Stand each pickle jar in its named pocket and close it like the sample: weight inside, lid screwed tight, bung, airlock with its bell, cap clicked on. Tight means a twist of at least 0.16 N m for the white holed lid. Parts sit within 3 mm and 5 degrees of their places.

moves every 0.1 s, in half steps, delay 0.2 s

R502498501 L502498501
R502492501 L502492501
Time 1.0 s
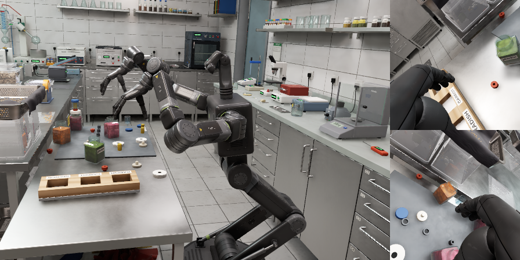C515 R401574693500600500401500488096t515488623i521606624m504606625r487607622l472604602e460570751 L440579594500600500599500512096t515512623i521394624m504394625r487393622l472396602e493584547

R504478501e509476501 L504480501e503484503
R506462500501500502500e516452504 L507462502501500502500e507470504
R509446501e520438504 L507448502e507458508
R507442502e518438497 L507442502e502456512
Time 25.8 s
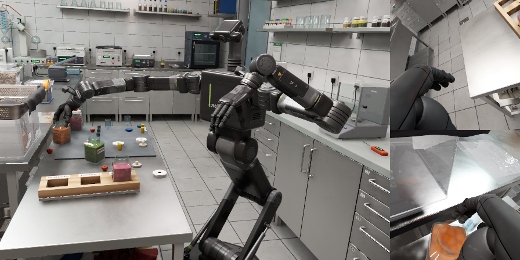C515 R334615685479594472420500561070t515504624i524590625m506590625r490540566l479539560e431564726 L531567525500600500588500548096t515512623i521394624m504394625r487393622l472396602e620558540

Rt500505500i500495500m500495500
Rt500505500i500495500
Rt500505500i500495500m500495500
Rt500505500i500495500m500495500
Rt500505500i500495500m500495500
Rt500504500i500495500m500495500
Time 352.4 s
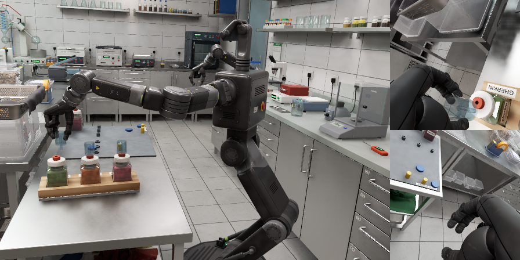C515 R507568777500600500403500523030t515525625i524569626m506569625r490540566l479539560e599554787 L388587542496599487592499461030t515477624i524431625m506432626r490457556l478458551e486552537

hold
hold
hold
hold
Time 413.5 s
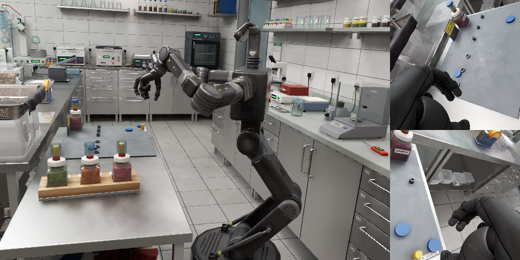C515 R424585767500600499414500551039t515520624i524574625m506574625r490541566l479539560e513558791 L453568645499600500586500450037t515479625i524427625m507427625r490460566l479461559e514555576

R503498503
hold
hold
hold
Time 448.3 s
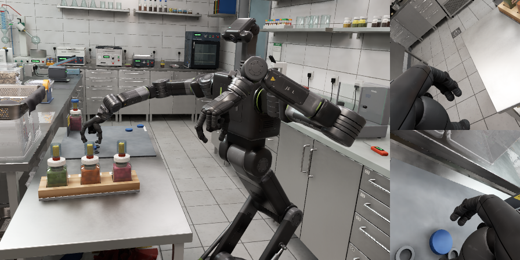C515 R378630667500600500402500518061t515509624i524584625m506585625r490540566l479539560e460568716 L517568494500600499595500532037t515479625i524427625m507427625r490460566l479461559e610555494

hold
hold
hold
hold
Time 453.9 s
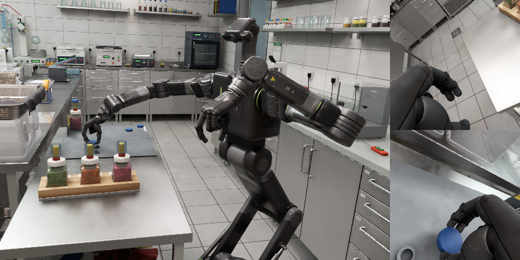C515 R378631666499600500402499518036t515518624i524568625m506569625r490542556l478542551e460568716 L517568494500600499595500532037t515479625i524427625m507427625r490460566l479461559e610555494

R500498500
hold
hold
hold
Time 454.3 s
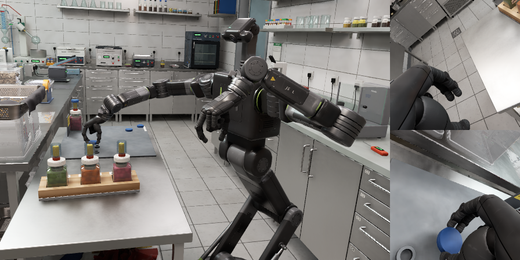C515 R378631667499600500402499518036t515518624i524568625m506569625r490542556l478542551e460568716 L517568494500600499595500532037t515479625i524427625m507427625r490460566l479461559e610555494

hold
hold
hold
hold
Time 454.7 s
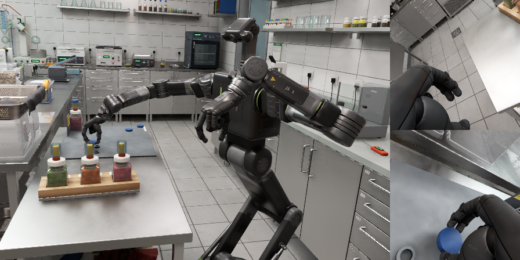C515 R378631667499600500402499518036t515518624i524568625m506569625r490542556l478542551e460568716 L517568494500600499595500532037t515479625i524427625m507427625r490460566l479461559e610555494

hold
R506484479500498500500
R513466454500494500500
R521452426500490500500
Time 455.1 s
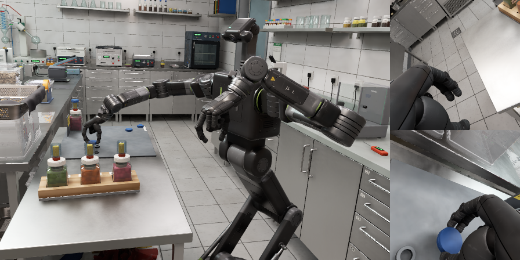C515 R378631666499600500402499518036t515518624i524568625m506569625r490542556l478542551e460568716 L517568494500600499595500532037t515479625i524427625m507427625r490460566l479461559e610555494

R525446411500488500500
R526444402500488500500
R526444402500488500500
R529446403500488500500
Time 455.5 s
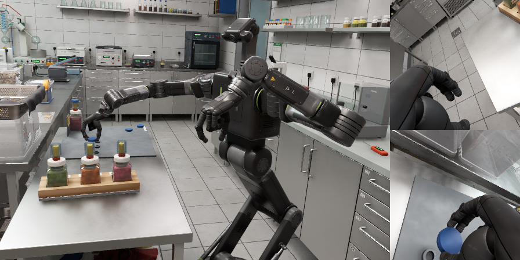C515 R382622652499600500401499512036t515518624i524568625m506569625r490542556l478542551e457568713 L517568494500600499595500532037t515479625i524427625m507427625r490460566l479461559e610555494

R529448403499486498500
R528450401499486498500
R528450399500486500500
R528452401498488501500
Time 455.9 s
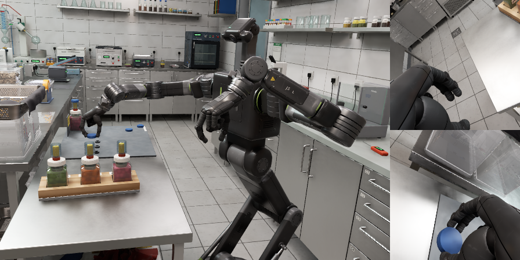C515 R387612635499600499400499504036t515518624i524568625m506569625r490542556l478542551e451569703 L517568494500600499595500532037t515479625i524427625m507427625r490460566l479461559e610555494

R528454399498486501500
R530456399498486501500
R530460399500486500500
R530462399500486500500
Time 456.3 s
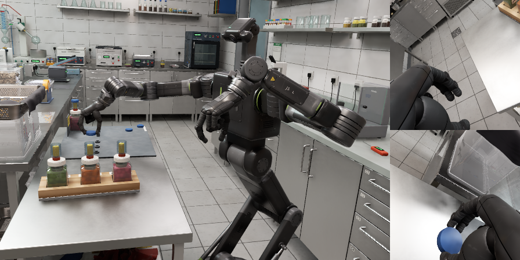C515 R393602612499600499400499493036t515518624i524568625m506569625r490542556l478542551e446569690 L517568494500600499595500532037t515479625i524427625m507427625r490460566l479461559e610555494

R529464397500486500500
R529464397498486501500
R531466396498486501500
R531468396498486501500
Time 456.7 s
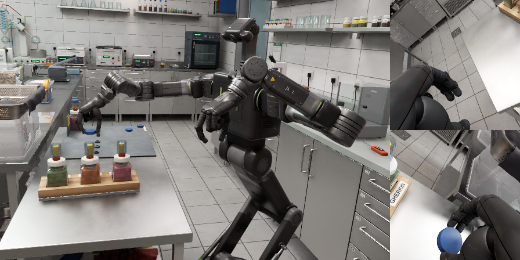C515 R398595591500600499401499484036t515518624i524568625m506569625r490542556l478542551e442566674 L517568494500600499595500532037t515479625i524427625m507427625r490460566l479461559e610555494

R531470396498486501500
R529472397498486501500
R530476399498486501500
R527482410498488501500
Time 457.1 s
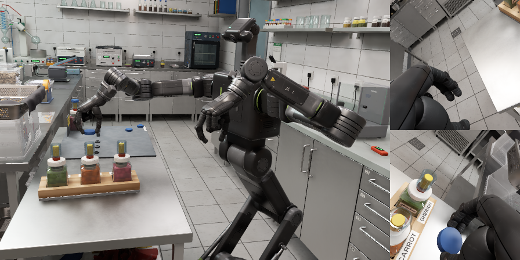C515 R404589570500600498403499475036t515518624i524568625m506569625r490542556l478542551e442562656 L517568494500600499595500532037t515479625i524427625m507427625r490460566l479461559e610555494

R522490428498490501500
R513500460
R507510488
R501514502
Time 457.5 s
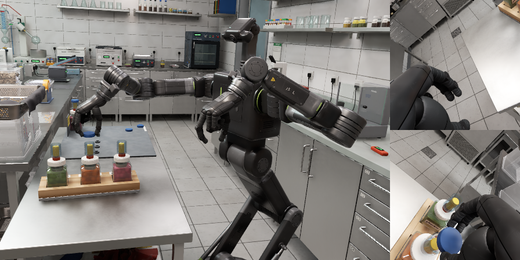C515 R409586553500600498406499467036t515518624i524568625m506569625r490542556l478542551e445558640 L517568494500600499595500532037t515479625i524427625m507427625r490460566l479461559e610555494

R499510504
R499504504
hold
hold
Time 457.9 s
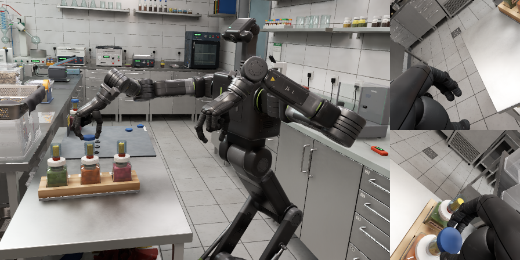C515 R409589552500600497406499467036t515518624i524568625m506569625r490542556l478542551e445560638 L517568494500600499595500532037t515479625i524427625m507427625r490460566l479461559e610555494

hold
hold
hold
hold
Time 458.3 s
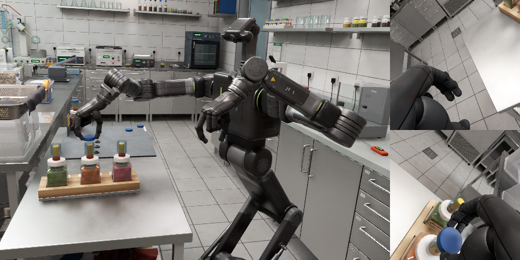C515 R409589552500600497406499467036t515518624i524568625m506569625r490542556l478542551e445560639 L517568494500600499595500532037t515479625i524427625m507427625r490460566l479461559e610555494

R502498506
hold
hold
hold
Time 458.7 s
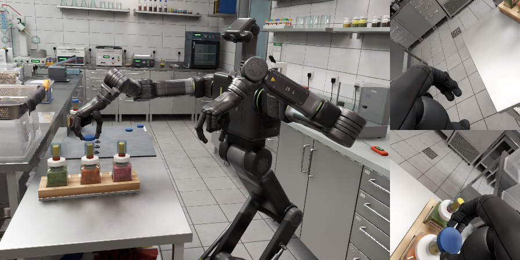C515 R409589552500600497406499467036t515518624i524568625m506569625r490542556l478542551e445560639 L517568494500600499595500532037t515479625i524427625m507427625r490460566l479461559e610555494

hold
hold
hold
hold
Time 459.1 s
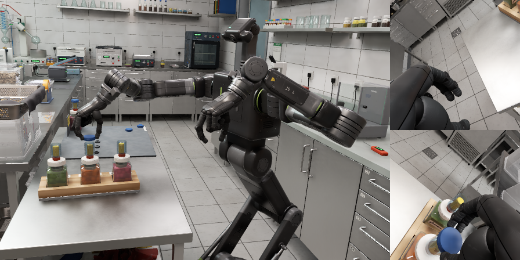C515 R409589553500600497406499467036t515518624i524568625m506569625r490542556l478542551e445560639 L517568494500600499595500532037t515479625i524427625m507427625r490460566l479461559e610555494

hold
hold
hold
hold
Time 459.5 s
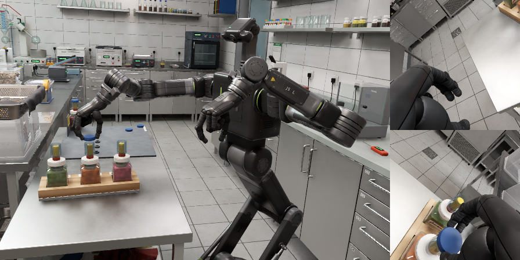C515 R409589552500600497406499467036t515518624i524568625m506569625r490542556l478542551e445560639 L517568494500600499595500532037t515479625i524427625m507427625r490460566l479461559e610555494

hold
hold
hold
R501504498514500504500
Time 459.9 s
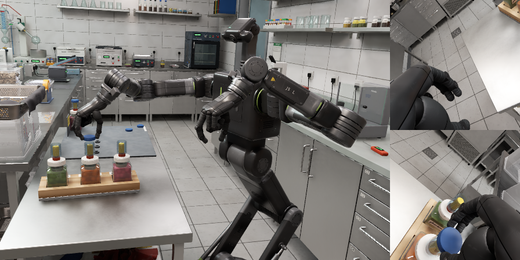C515 R409589552500600497406499467036t515518624i524568625m506569625r490542556l478542551e445560639 L517568494500600499595500532037t515479625i524427625m507427625r490460566l479461559e610555494

R504508493526500509500
R505510490531500511500
R505510494528500510500
R502506499517500507500
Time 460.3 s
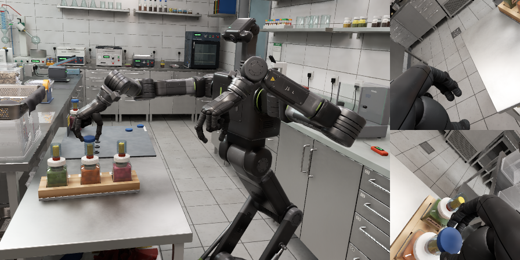C515 R409591552496600508406499467036t515518624i524568625m506569625r490542556l478542551e447558635 L517568494500600499595500532037t515479625i524427625m507427625r490460566l479461559e610555494

R500504506507500504500
R497500511
R497500511
R499500509493500496500e495514512
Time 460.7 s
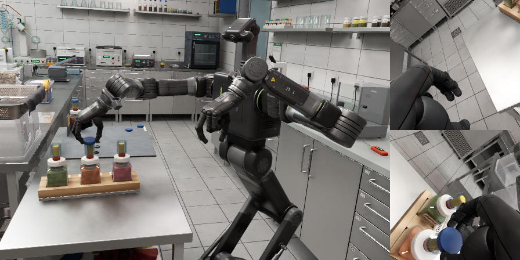C515 R409592552492598519406499466036t515518624i524568625m506569625r490542556l478542551e449556629 L517568494500600499595500532037t515479625i524427625m507427625r490460566l479461559e610555494

R500500506484500495500
R499500509477500492500
R497500509474500491500
R499504509478500490500
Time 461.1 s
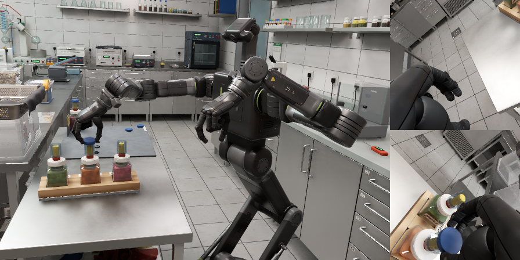C515 R409592552494599512406499467036t515518624i524568625m506569625r490542556l478542551e448558632 L517568494500600499595500532037t515479625i524427625m507427625r490460566l479461559e610555494

R500504506481500493500
hold
R502500501
hold
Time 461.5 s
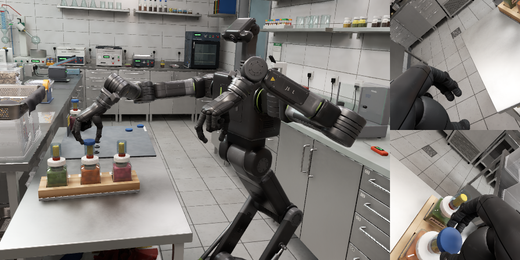C515 R409594553500600498406499467036t515518624i524568625m506569625r490542556l478542551e445562639 L517568494500600499595500532037t515479625i524427625m507427625r490460566l479461559e610555494

hold
hold
R499498504
hold
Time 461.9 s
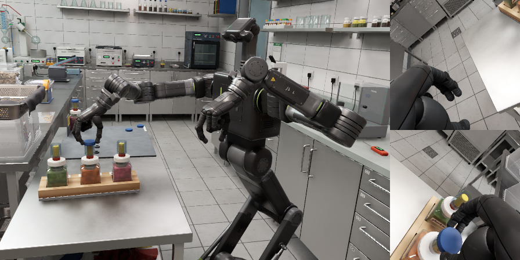C515 R409594552500600498406499467036t515518624i524568625m506569625r490542556l478542551e445563639 L517568494500600499595500532037t515479625i524427625m507427625r490460566l479461559e610555494

hold
hold
hold
hold
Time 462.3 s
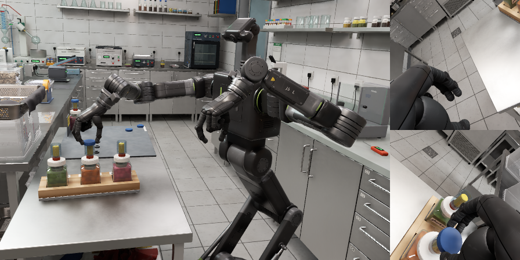C515 R409594553500600498406499467036t515518624i524568625m506569625r490542556l478542551e445563639 L517568494500600499595500532037t515479625i524427625m507427625r490460566l479461559e610555494

hold
hold
hold
hold
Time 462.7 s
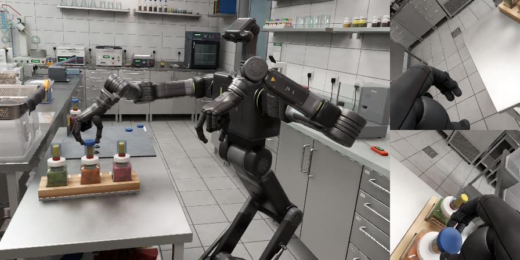C515 R409594553500600498406499467036t515518624i524568625m506569625r490542556l478542551e445563639 L517568494500600499595500532037t515479625i524427625m507427625r490460566l479461559e610555494

hold
R501500504
Rt500520496i498489497m499490497r500501500
R501504504t501521495
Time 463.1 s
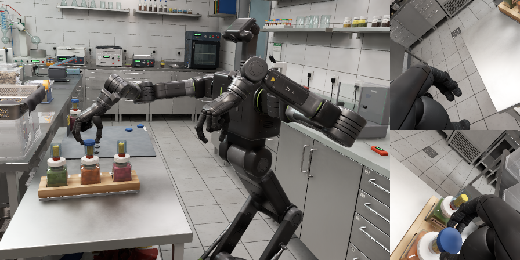C515 R409594553500600498406499467036t515518624i524568625m506569625r490542556l478542551e445563639 L517568494500600499595500532037t515479625i524427625m507427625r490460566l479461559e610555494

R501508502t501522495i498488497
R501508502
R499508504
R499508504
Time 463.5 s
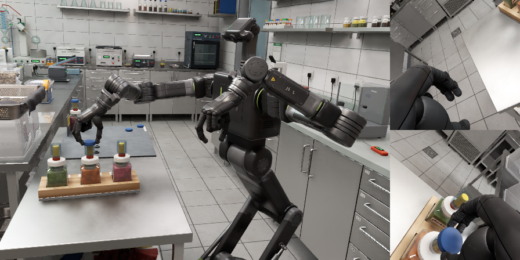C515 R409594553500600497406499467035t514518624i524568625m505569625r490543556l478542551e445563639 L517568494500600499595500532037t515479625i524427625m507427625r490460566l479461559e610555494

hold
R499502504
R499498504
R499494504
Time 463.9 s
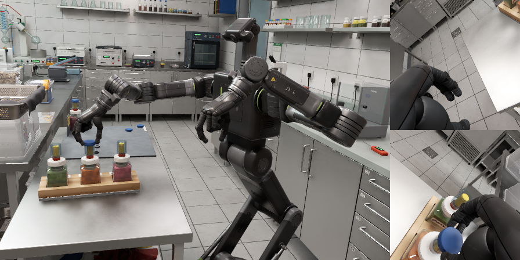C515 R409594553499600497406499467035t514518624i524568625m505569625r490543556l478542551e445563639 L517568494500600499595500532037t515479625i524427625m507427625r490460566l479461559e610555494

R501490504
R501490504
hold
hold
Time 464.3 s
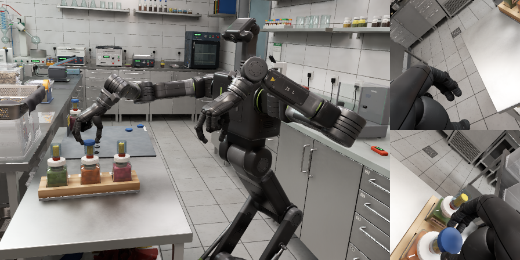C515 R409594553500600498406499467035t514518624i524568625m505569625r490543556l478542551e445562639 L517568494500600499595500532037t515479625i524427625m507427625r490460566l479461559e610555494

R501496502
hold
hold
hold
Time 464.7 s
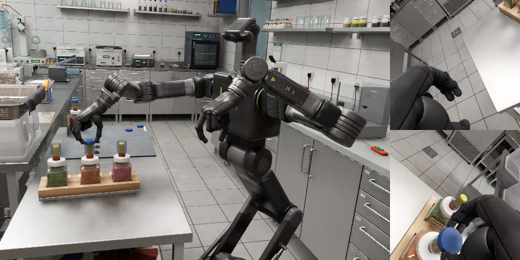C515 R409593553500600498406499467035t514518624i524568625m505569625r490543556l478542551e445562639 L517568494500600499595500532037t515479625i524427625m507427625r490460566l479461559e610555494

hold
hold
hold
hold
hold
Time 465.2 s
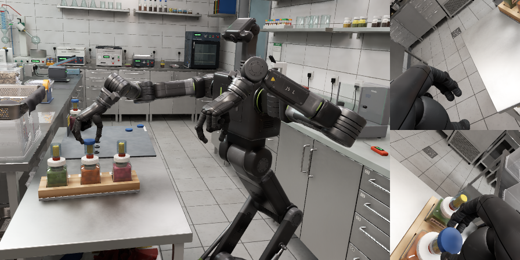C515 R409593553500600498406499467035t514518624i524568625m505569625r490543556l478542551e445562639 L517568494500600499595500532037t515479625i524427625m507427625r490460566l479461559e610555494

hold
hold
hold
hold
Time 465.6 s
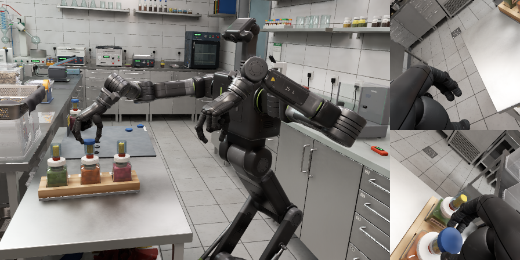C515 R409593553500600498406499467035t514518624i524568625m505569625r490543556l478542551e445562639 L517568494500600499595500532037t515479625i524427625m507427625r490460566l479461559e610555494

hold
hold
hold
hold
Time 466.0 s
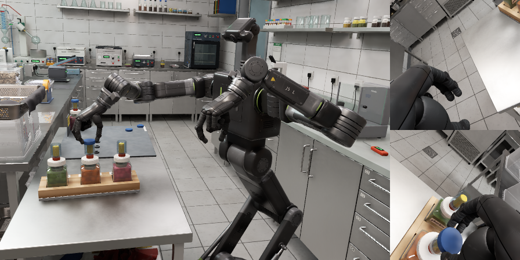C515 R409593553500600498406499467035t514518624i524568625m505569625r490543556l478542551e445562639 L517568494500600499595500532037t515479625i524427625m507427625r490460566l479461559e610555494

hold
hold
hold
R501502504t503521496m501489497
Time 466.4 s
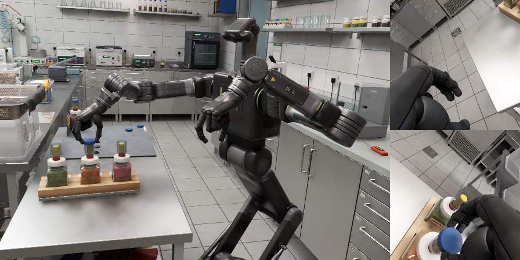C515 R409593553500600498406499467035t514518624i524568625m505569625r490543556l478542551e445562639 L517568494500600499595500532037t515479625i524427625m507427625r490460566l479461559e610555494

R503506503501500502500
hold
hold
R501498502
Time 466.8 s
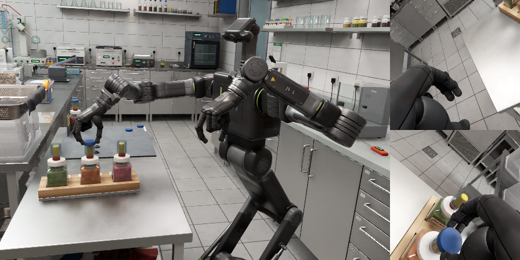C515 R409594553499600498406498467035t515518624i524568625m507569626r490543556l478542551e445562639 L517568494500600499595500532037t515479625i524427625m507427625r490460566l479461559e610555494

hold
hold
hold
hold
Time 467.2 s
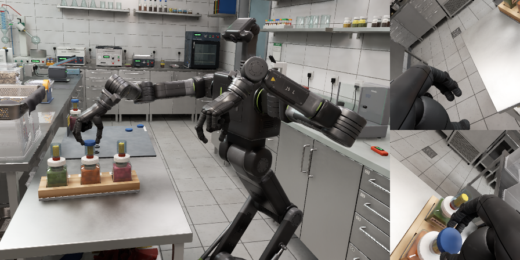C515 R409594553499600498406498467035t515518625i524568625m507569626r490543556l478542551e445562639 L517568494500600499595500532037t515479625i524427625m507427625r490460566l479461559e610555494

Rt501516497i499492498m499493497
Rt500505499i500498499m500498499
Rt500499500i500501500m500501500
Rt500499500i500501500m501501500
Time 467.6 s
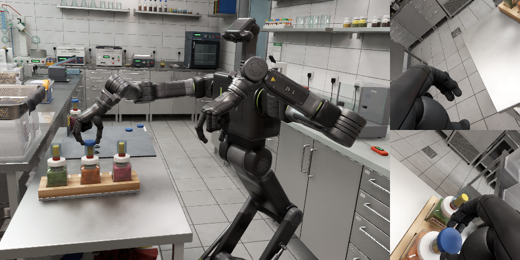C515 R409594553499600498406498467036t515518624i524568625m506569625r490543556l478542551e445562639 L517568494500600499595500532037t515479625i524427625m507427625r490460566l479461559e610555494

Rt500498500i500502500m500502500
Rt500498500i500502500m500502500
Rt500495500i500508500m500508500r500499502l500499501
Rt500491500i499513500m500513500r500498504l500499503
